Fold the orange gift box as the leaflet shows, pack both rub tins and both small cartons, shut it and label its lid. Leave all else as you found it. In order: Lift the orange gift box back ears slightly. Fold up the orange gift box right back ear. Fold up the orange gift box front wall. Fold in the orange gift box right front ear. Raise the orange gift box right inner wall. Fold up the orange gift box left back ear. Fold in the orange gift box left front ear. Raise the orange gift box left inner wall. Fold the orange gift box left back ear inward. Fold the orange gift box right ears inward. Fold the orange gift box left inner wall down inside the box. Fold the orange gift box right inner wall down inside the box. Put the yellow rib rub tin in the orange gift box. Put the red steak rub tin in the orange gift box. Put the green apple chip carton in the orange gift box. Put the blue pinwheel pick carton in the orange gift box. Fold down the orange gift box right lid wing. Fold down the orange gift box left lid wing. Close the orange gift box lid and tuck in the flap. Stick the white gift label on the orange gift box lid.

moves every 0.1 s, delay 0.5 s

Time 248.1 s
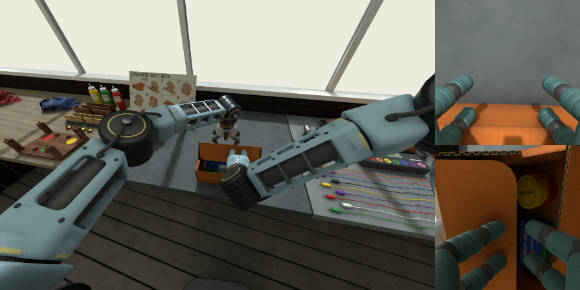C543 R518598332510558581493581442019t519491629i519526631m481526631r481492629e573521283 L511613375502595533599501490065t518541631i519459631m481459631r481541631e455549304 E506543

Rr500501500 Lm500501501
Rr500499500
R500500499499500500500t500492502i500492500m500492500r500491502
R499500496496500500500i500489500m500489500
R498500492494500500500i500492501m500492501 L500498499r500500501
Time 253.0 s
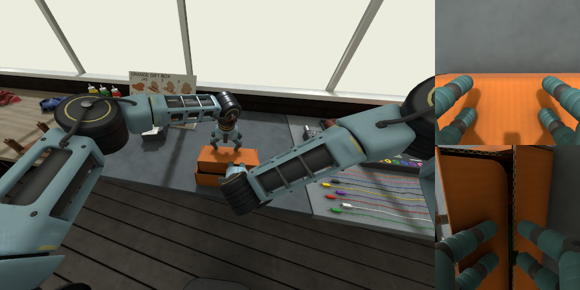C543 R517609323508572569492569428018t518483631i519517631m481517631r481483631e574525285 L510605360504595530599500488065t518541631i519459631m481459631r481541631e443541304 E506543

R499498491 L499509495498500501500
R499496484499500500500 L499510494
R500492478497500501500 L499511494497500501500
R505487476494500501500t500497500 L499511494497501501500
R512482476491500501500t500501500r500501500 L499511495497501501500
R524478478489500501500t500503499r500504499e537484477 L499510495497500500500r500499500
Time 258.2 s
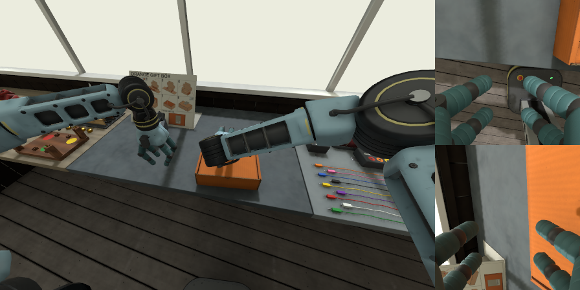C543 R510596355519557580487582444054t518465631i519535631m481535631r481465631e562527287 L454591329500600499599499490029t518523631i519478631m481477631r481522631e394538281 E506543

R503499497
L501499499
hold
hold
R501500499
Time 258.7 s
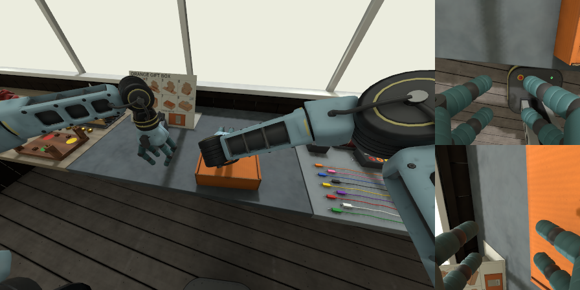C543 R510596355519557580487582444054t518465631i519535631m481535631r481465631e562527287 L454591329500600499600500490029t518523631i519478631m481477631r481522631e394538281 E506543

B504504506
B512513519
B522525537
B530535553
B536543565
B539547570
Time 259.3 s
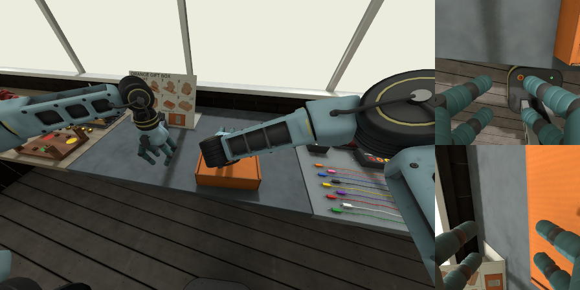C543 R510596355519557580487582444054t518465631i519535631m481535631r481465631e562527288 L454591329500600499600500490029t518523631i519478631m481477631r481522631e393538282 E506543

B540548569
B536543563
B530535553
B521525538
B511513520
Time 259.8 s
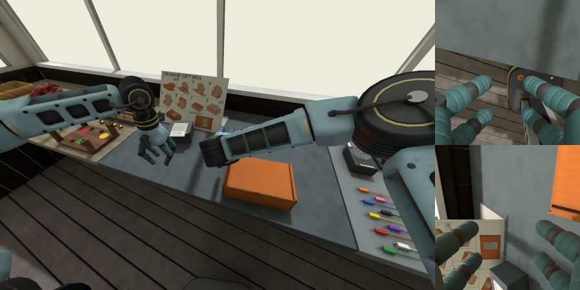C543 R510596355519557580487582444054t518465631i519535631m481535631r481465631e565527283 L453592329500600499600500490029t518523631i519478631m481477631r481522631e397538282 E506543

hold
hold
hold
hold
hold
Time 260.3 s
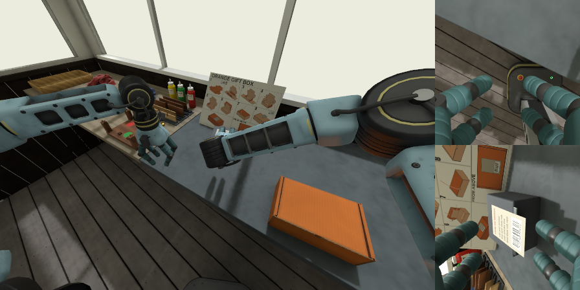C543 R511596354519557580487582444054t518465631i519535631m481535631r481465631e564526286 L455591328501600499600499490029t518523631i519478631m481477631r481522631e396537280 E506543

hold
hold
hold
hold
hold
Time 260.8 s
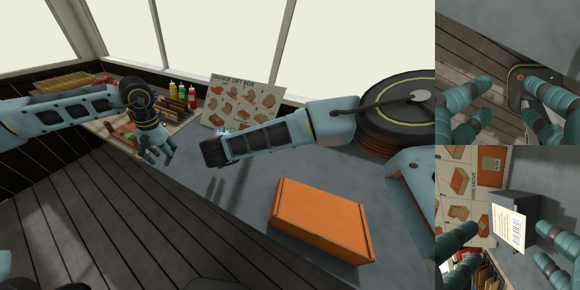C543 R510596355519557580487582444054t518465631i519535631m481535631r481465631e562527287 L454591329500600499600500490029t518523631i519478631m481477631r481522631e394538282 E506543

hold
R498508503506500499500t500505500i500495500m500495500r500505500
R495516506511500497500
R492523508516500496500t500505500i500495500m500495500r500505500
R490525509517500496500t500505500i500495500m500495500r500505500
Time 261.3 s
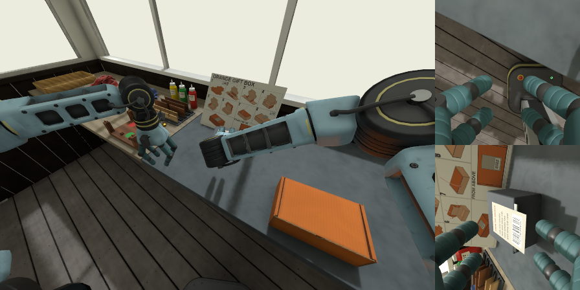C543 R510596355519557580487582444054t518465631i519535631m481535631r481465631e562527287 L454591329500600499600500490029t518523631i519478631m481477631r481522631e394538282 E506543

R489525510518500496500t500505500i500495500m500495500r500505500e471535508
R490526510518500496500t500505500i500494500m500495500r500505500e476541507
R490526510518500496500t500505500i500494500m500495500r500506500e479548506
R491525510517500497500t500505500i500494500m500495500r500506500e482551504
R496519515512500498500t500505500i500494500m500495500r500506500
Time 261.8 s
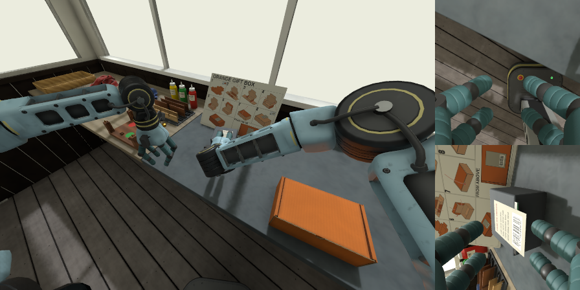C543 R509601357521547586490588454044t518470631i519530631m481531631r481470631e558530289 L454591329500600499600500490029t518523631i519478631m481477631r481522631e394538282 E506543

R501512521507500499500t500505500i500494500m500495500r500506500
R505505522t500505500i500494500m500495500r500506500
R506502520t500505500i500494500m500495500r500506500
R505500512t500505500i500494500m500495500r500506500
Rt500505500i500494500m500495500r500506500
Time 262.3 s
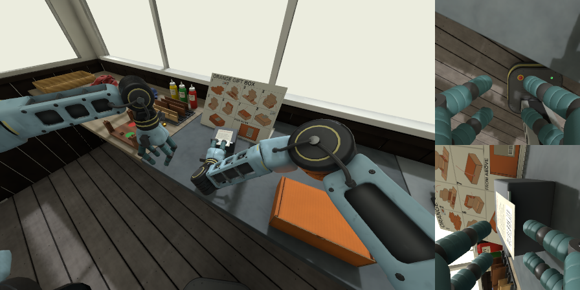C543 R504610362523524594495597477028t518478631i519522631m481523631r481478631e548546291 L454591329500600499600500490029t518523631i519478631m481477631r481522631e394537281 E506543

R502499501t500505500i500494500m500495500r500506500
Rt500505500i500494500m500495500r500506500
Rt500505500i500494500m500495500r500506500
Rt500505500i500495500m500495500r500505500
Rt500505500m500495500
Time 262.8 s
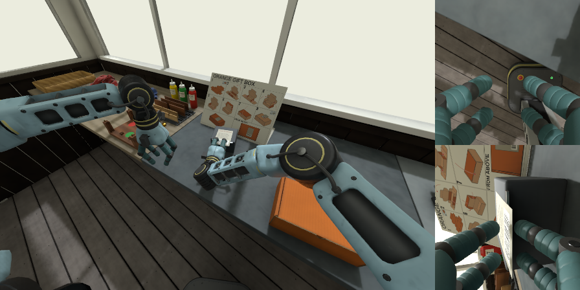C543 R506613370524520595495598481010t518487631i519513631m481516631r481487631e546554292 L454591329500600499600500490029t518523631i519478631m481477631r481522631e394537281 E506543

Rt500499500i500499499m500495500r500500499
Rt500502499i500494498m500497499r500505498
R501499499t500507497i500487494m500492496r500512495
R501495498t500511495i500483492m500487493r500517492
R500490495t500511494i500482490m500486492r500518490
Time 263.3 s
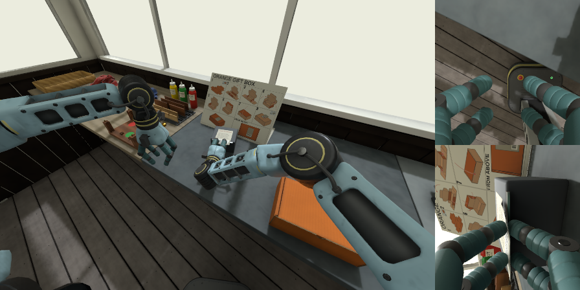C543 R506612371524520595495598480000t518493631i519507632m481509631r481494632e546553292 L454591329500600499600500490029t518523631i519478631m481477631r481522631e394537281 E506543

R499482490t500510495r500517491
R498476487
R498479488i500483491r500515492
R499487493
hold
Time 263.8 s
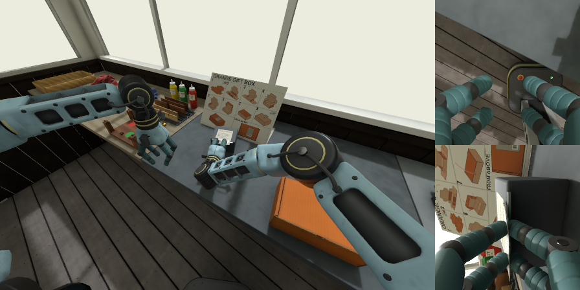C543 R506611370524520595495598480000t518494631i519506632m481507631r481495631e547553292 L454591329500600499600500490029t518523631i519478631m481477631r481522631e394537281 E506543

hold
hold
hold
hold
R501491496498500500500 Le500495501
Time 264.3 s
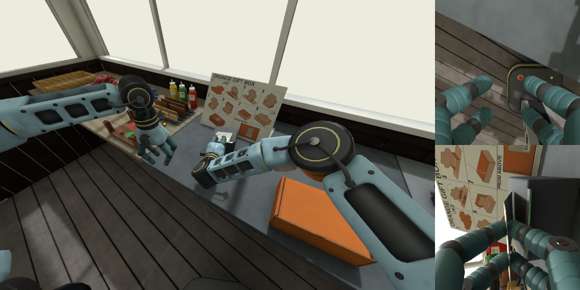C543 R505605367523520595495598480000t518494631i519505631m481507631r481496631e548548292 L454591329500600499600500490029t518523631i519478631m481477631r481522631e394537282 E506543

R500481494495500501500
R500468491491501502500
R499461488488501503500
R498460486485501504500
R498464486482500505500
R498470486480500505500
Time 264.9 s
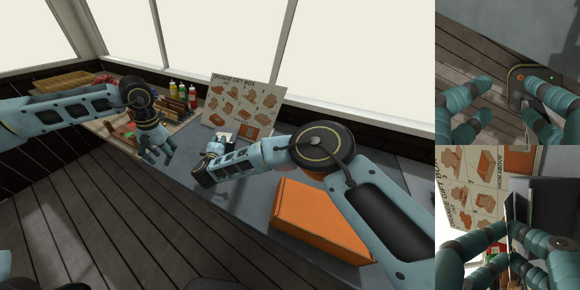C543 R505605367524521595495598479000t518494631i519505631m481507631r481496631e548548292 L454591329500600499600500490029t518523631i519478631m481477631r481522631e394538281 E506543

R498474487479500505500
R498476486479500505500
R499478484480499505500
R504480477483498505500e518485494
R510485468487497504500
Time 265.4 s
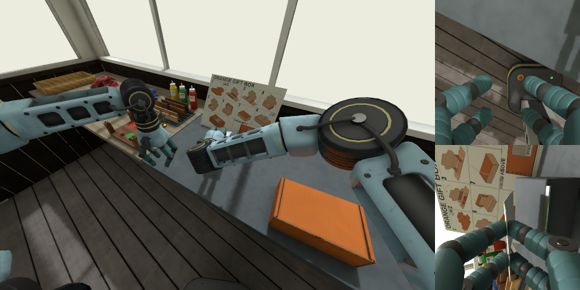C543 R504592362523540589490592461000t518494631i519505631m481507630r481496631e555537291 L454593329500600499600500490029t518523631i519478631m481477631r481522631e394538282 E506543

R518489456492496502500
R524493449496495501500
R523496452499495500500
R520498461
R512499475500498499500
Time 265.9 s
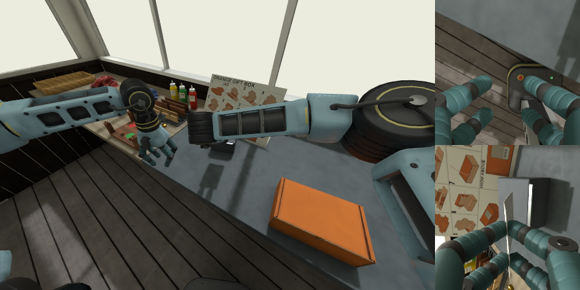C543 R504583353517565574485576436000t518494631i519505631m481507630r481496631e564528288 L454593329500600499600500490029t518523631i519478631m481477631r481522631e394538281 E506543

R506500487
hold
hold
hold
hold
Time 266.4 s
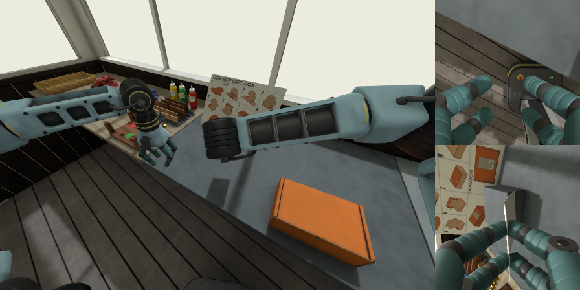C543 R511581337512568573488574433000t518494631i519505631m481507630r481496631e576524284 L454592329500600499600500490029t518523631i519478631m481477631r481522631e393538282 E506543

B497498497
B490491486
R502499498 B479481471
B468472457
B459465446
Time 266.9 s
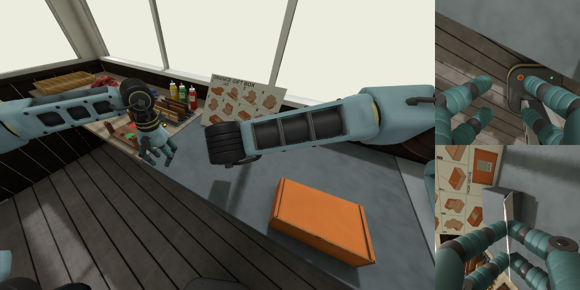C543 R511581335513568572489573433000t518494631i519505631m481507630r481496631e577524284 L454592329500600499600500490029t518523631i519478631m481477631r481522631e394538282 E506543

B453460438
B451458435
B452460437
B456464442
B463469451
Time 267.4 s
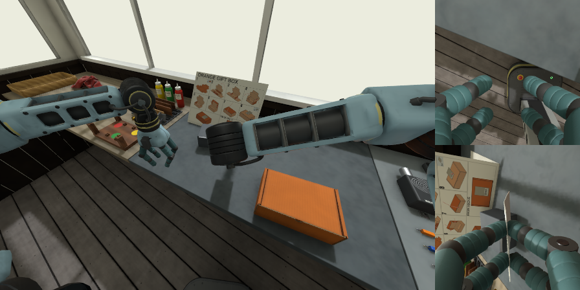C543 R512581335513568572489573433000t518494631i519505631m481507630r481496631e578523282 L455592328500600499600500490029t518523631i519478631m481477631r481522631e394538280 E506543

B473476464
B485486479
hold
hold
hold
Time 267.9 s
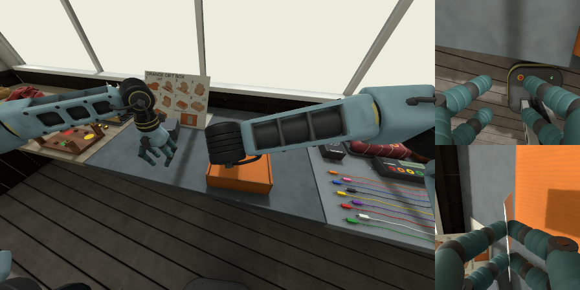C543 R511581336512568573489574433000t518494631i519505631m481507630r481496631e573524288 L453592329500600499600500490029t518523631i519478631m481477631r481522631e390538282 E506543

hold
hold
hold
hold
hold
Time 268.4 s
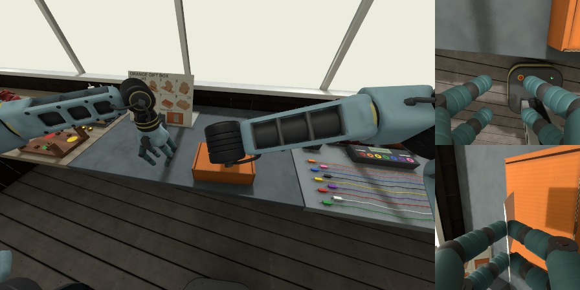C543 R512582336513568572489573433000t518494631i519505631m481507630r481496631e578524283 L454593329500600499600499490029t518523631i519478631m481477631r481522631e395538281 E506543

hold
hold
hold
R502507500506500499500 L519498514
R502515502513499498500 L535498530
